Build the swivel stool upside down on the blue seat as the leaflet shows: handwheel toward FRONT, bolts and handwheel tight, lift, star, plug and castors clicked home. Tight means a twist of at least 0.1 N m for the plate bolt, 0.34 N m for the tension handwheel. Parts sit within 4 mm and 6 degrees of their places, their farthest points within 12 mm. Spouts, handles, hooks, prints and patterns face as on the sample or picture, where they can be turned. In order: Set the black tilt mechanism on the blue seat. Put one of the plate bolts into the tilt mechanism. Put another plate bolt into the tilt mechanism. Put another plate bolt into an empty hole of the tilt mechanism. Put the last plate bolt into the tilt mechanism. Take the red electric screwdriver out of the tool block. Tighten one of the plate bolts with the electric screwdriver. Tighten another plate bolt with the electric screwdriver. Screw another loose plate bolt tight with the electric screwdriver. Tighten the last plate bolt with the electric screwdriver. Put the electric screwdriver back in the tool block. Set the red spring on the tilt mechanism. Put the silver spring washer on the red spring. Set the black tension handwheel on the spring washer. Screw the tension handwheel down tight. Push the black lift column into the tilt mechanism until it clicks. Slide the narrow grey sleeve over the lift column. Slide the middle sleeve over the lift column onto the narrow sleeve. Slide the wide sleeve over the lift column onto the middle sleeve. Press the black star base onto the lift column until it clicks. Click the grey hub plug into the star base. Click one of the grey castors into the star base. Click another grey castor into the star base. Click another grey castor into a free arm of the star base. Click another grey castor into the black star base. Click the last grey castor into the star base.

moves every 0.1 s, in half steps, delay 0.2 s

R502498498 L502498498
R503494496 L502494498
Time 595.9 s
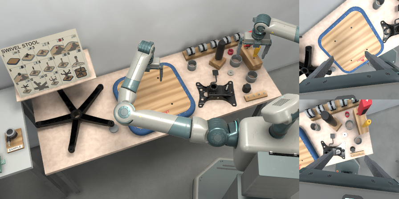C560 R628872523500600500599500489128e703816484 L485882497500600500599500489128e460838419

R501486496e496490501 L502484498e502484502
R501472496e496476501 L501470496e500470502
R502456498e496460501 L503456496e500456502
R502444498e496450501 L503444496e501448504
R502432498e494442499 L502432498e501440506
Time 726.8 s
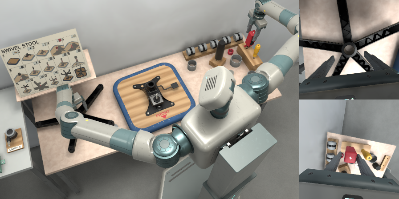C560 R645894581499600500536500407062e678808504 L377926465500600500582500558122e405817396

R475446502500514500500
R459468506500522500492
R446500508500530500500
R440528509500538500500e463508535 Le501504506
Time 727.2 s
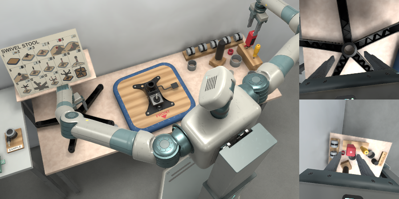C560 R641885582498600500529500404054e677806504 L377926465500600500582500558122e405817396

R446554508500544500500
R454570508500546500500
R465580505500546500500
R467588501500546500500
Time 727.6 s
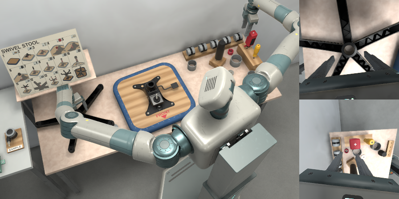C560 R632892584499600500505500400054e672808509 L377926465500600500582500558122e405817396

R469590502500546500500
R467590503500546500500
R469588504500546498500
R469586504502546498500
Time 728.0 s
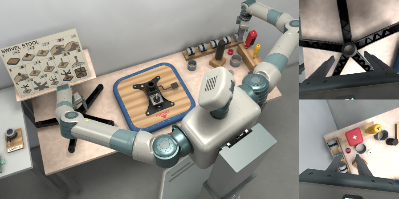C560 R626908585499600500477499403054e666813513 L377926465500600500582500558122e405816396

R475584502502546498500
R480582501502542500500
R490574501500536500500
R494562499500526500500
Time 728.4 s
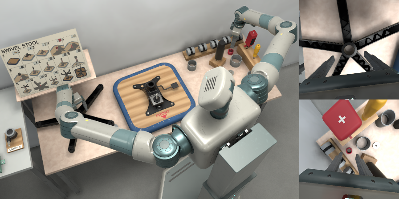C560 R622924586500600500451500413054e659820517 L377926465500600500582500558122e405816396

R498544498502516500500
R501526496502508500500
R500510498
hold
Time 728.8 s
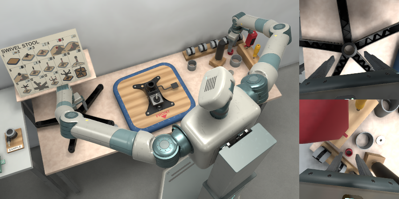C560 R621933586500600500441500419054e655825518 L377926465500600500582500558122e405816396

hold
hold
R500504498
R500514498
R500534498
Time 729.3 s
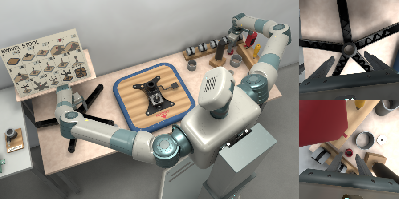C560 R621934586500600500441500419054e655825518 L377926465500600500582500558122e405816396

R500546498500500498500e468526510
R500544498e468524510
R500532498
R500516498
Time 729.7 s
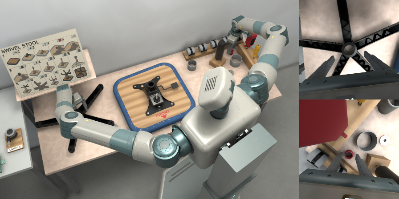C560 R621942586500600500441500419054e651829519 L377926465500600500582500558122e405816396

hold
hold
R498496498500500500476
hold
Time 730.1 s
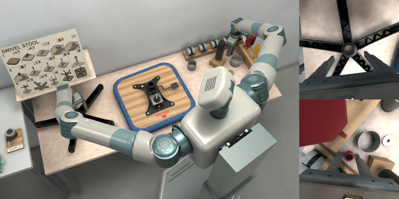C560 R621943586500600500441500420054e650830520 L377926465500600500582500558122e405816396

hold
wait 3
R500494498
R500490498
R500484498
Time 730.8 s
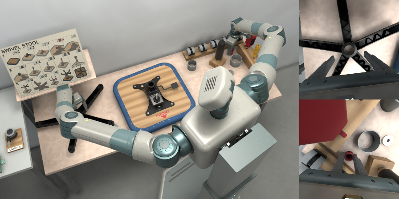C560 R621943586500600500441500420034e650830520 L377926465500600500582500558122e405816396

R500476498
R501462496
R501448496
R497428493
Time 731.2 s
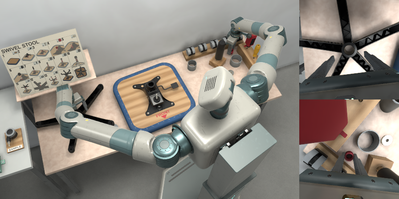C560 R621941586500600500441500419034e652828519 L377926465500600500582500558122e405816396

R489412490
R482396483
R477384478
R473374476
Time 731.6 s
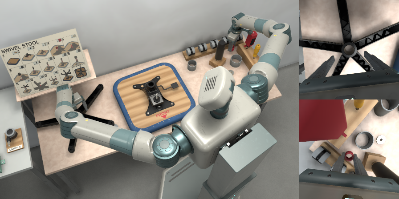C560 R620929585500600500441501419034e658821518 L377926465500600500582500558122e405816396

R473368476
R473366476
R471368474e515458494
R464380469e508464497
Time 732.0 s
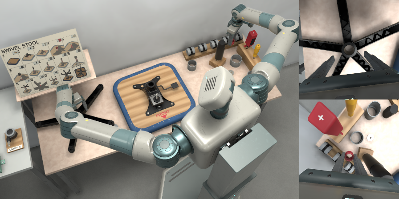C560 R615905581500600501441501419034e664813515 L377926465500600500582500558122e405816396

R451396459e504470499
R433424444e495478505
R417450431e486486510
R404474421
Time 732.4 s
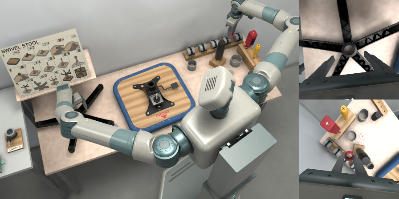C560 R609888576500600501441501420034e666807514 L377926465500600500582500558122e405816396

R397488416
R395498414
R394502412
R394508412
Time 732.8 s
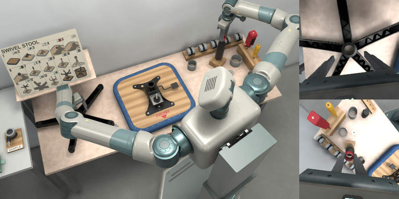C560 R592883563501600500441501420034e662806516 L377926465500600500582500558122e405816396

R394510412
R394514412e428512538
R393516414e422508539
R394516412
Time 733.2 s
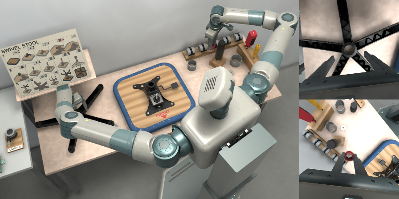C560 R574885548501600500441501420034e653808522 L377926465500600500582500558122e405816396

R396516412
R394516412
R395516414
R395516414
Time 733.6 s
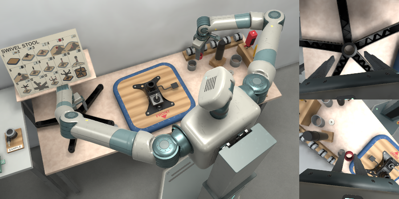C560 R555888533501600500441501420034e637811528 L377926465500600500582500558122e405816396

R396518412e383522524
R394518412e376522518
R393516414e369522511
R395516414e372522506
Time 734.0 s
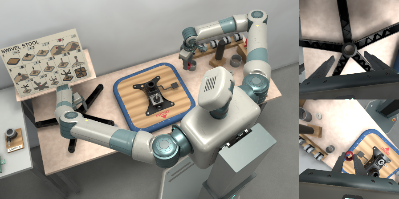C560 R537891518501600500441501420034e617814533 L376926465500600500582500558122e405816396

R395516414
R396518412
R397518414
R401518417
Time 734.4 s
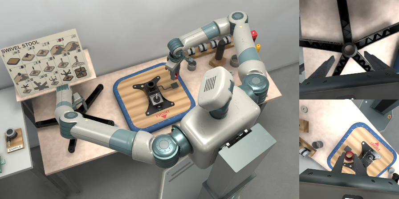C560 R518895504501600500441501420034e594818533 L376926465500600500582500558122e405816396

R410518424
R426518439
R448518456
R471516474
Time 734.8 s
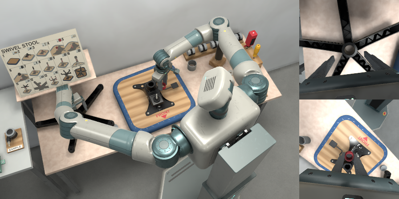C560 R501898490501600500441501420034e573823528 L376926465500600500582500558122e405816396

R488510486
R499506496e492500497
hold
hold
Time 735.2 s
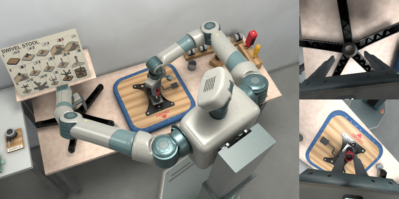C560 R495901485501600500441500420034e569825526 L376926465500600500582500558122e405816396

hold
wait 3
R506498501
hold
hold
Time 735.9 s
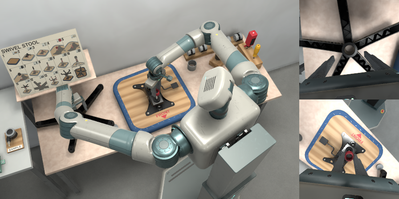C560 R495901485501600500441500420034e569824526 L376926465500600500582500558122e405816396

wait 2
R504500499
R504504499500500502500
R504508499
R504522501
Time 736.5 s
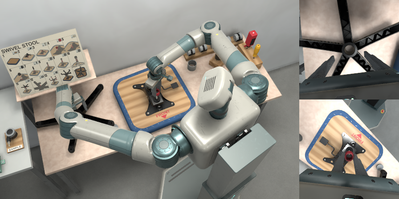C560 R496902485501600500441500420034e569825527 L376926465500600500582500558122e405816396

R504536501
R504550499
R502554498
R502548498
